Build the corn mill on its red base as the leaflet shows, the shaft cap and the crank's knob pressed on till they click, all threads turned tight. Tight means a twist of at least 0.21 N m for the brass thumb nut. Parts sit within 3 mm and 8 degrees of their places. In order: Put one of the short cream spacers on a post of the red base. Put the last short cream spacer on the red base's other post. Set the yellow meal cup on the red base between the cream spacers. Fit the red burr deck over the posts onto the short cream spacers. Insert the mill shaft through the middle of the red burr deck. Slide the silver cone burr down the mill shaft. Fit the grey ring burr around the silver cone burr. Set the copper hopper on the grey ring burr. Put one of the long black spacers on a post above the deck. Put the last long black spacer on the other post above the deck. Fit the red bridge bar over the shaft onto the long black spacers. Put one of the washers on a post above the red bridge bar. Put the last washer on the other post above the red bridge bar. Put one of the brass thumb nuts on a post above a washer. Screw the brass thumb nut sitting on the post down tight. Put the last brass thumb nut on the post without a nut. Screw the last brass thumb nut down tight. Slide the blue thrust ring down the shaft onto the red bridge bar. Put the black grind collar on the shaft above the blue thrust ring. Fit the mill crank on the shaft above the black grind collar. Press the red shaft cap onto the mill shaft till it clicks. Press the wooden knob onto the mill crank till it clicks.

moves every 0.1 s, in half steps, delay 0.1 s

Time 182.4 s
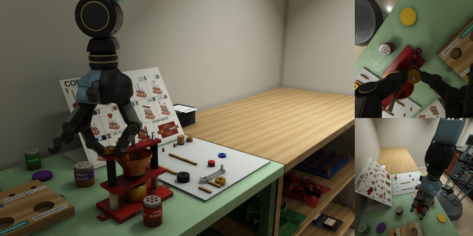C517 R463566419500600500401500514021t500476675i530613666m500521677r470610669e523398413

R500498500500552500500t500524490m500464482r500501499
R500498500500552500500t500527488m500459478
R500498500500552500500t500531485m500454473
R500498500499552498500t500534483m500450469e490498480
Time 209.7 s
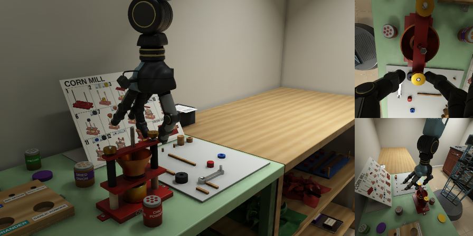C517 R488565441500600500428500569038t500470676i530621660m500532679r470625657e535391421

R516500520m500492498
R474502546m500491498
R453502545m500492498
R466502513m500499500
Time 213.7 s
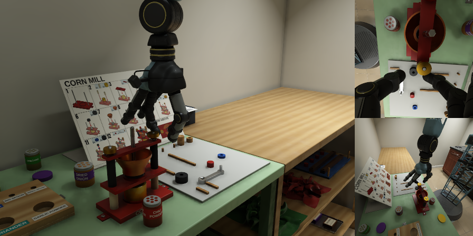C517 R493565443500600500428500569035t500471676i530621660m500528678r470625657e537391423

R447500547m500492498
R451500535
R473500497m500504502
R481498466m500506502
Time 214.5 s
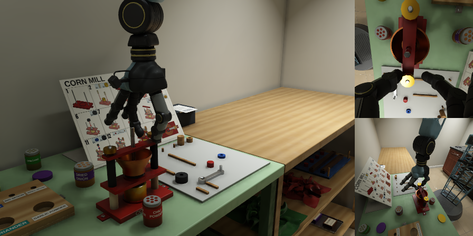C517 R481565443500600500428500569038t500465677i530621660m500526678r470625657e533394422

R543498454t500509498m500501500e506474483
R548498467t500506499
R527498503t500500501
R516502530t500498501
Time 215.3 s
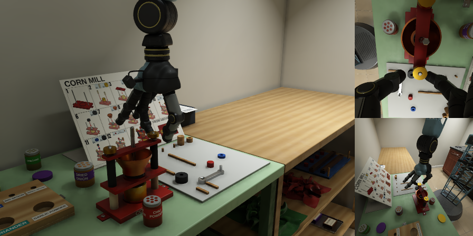C517 R491565443500600500428500569039t500471676i530621660m500533679r470625657e536391423

R459500551m500490498
R453502535m500495499
R475502496m500501500
R483500466m500503501
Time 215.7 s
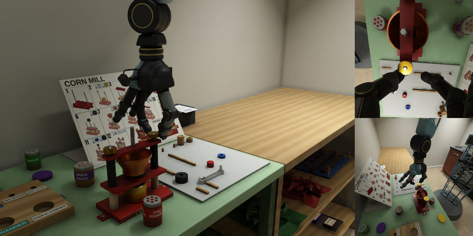C517 R486565449501600500428501569034t500468676i530621660m500524677r470625657e537394426

R473500461t500503500
R460500474t500504499
R463500486t500507499
R498500473t500508498
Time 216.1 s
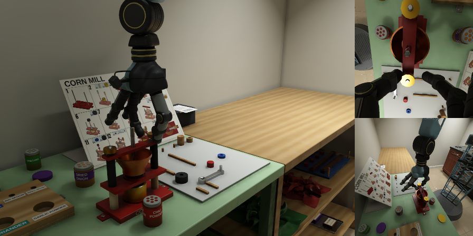C517 R481565443500600500428500569039t500465677i530621660m500527678r470625657e533395423

R541500455t500509498
R548498469
R529498502t500501500
R516500530t500498500
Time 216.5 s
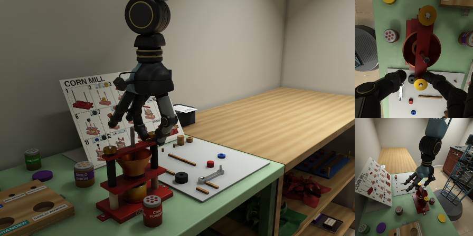C517 R486565437499600500428499569035t500473675i530621660m500531679r470625657e533392419

R524502536m500496499
R534500523m500495499
R535498513m500494498
R498500529m500492498
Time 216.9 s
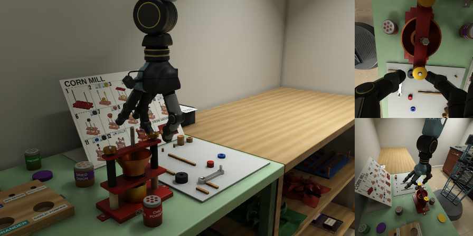C517 R490565443500600500428500569039t500471675i530621660m500533679r470625657e536392423

R461500551m500491498
R456502536m500495499e497526520
R475500496m500501500
R483500466t500502500
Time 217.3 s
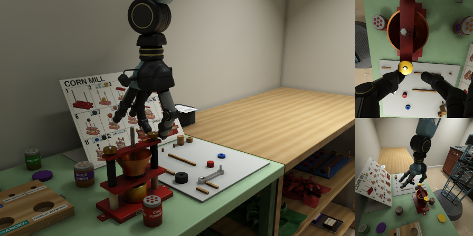C517 R486565449501600500428501569033t500468676i530621660m500525677r470625657e537395426

R471500462
R460502474t500504500
R463500486t500506499
R501500474t500508499
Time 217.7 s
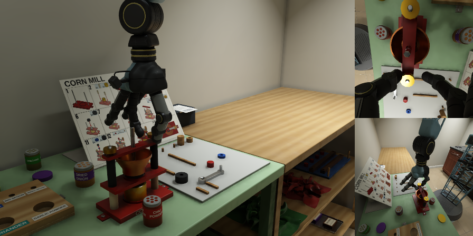C517 R481565443500600500428500569039t500465677i530621660m500527678r470625657e533395423

R541498455t500509498
R548498467
R526498501t500500499
R516502530t500498500m500498500
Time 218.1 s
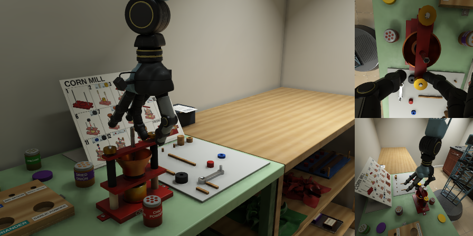C517 R486565437499600500428499569035t500473675i530621660m500531678r470625657e533392419

R524502536
R536500523m500495500
R538498509m500494499
R526500501m500492498
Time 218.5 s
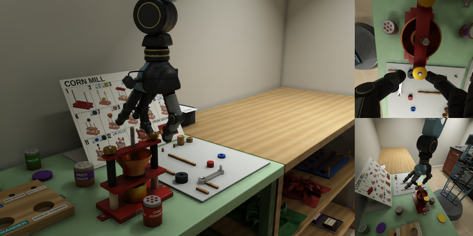C517 R490565443500600500428500569039t500471675i530621660m500533680r470625657e536392423

Rm500491497
Rm500490497
Rm500490497
Rm500489497
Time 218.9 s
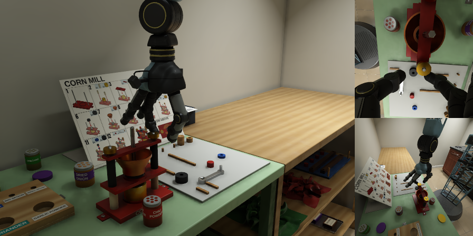C517 R492565443500600500428500569038t500471675i530621660m500532679r470625657e537391423

R489500511m500488497
R462500540
R448500545m500489497
R464500518m500499500
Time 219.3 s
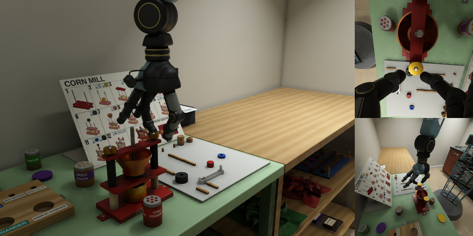C517 R488565448500600500428500569028t500471675i530621660m500522676r470625657e537393425

R482500479m500506502
R477500462t500503500m500507502
R465502464
R457502482t500506499
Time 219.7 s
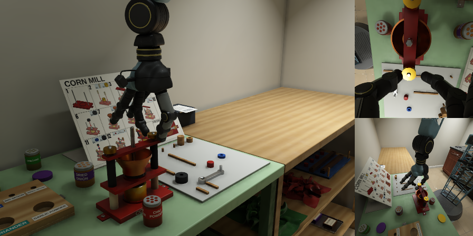C517 R484565445500600500428500569037t500466677i530621660m500526678r470625657e535394424

R479500482
R523498464t500509498m500501500e503482484
R550498458
R541498483t500502499
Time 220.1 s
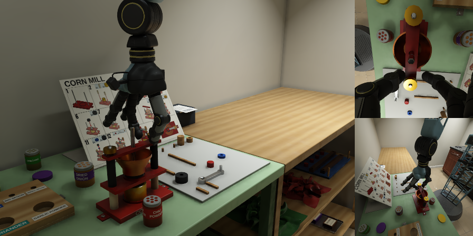C517 R483565439500600500428500569032t500471676i530621660m500527678r470625657e532394421

R517498517t500499500
R517502534t500498501
R531502531t500498501m500495499
R539500518m500494499
